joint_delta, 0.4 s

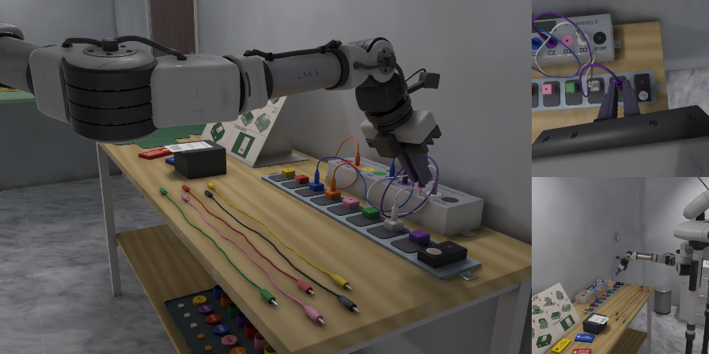R joints 53 81 -84 80 72 -61 3, 943 -100 142, 54 14 -83, 39 -92 10, 10. Torso joints 681. Base. Camera 536 -773 368, 20 93 -30, 98 -21 0

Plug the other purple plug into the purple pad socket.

R528401488527385633595490 T501 B500500500
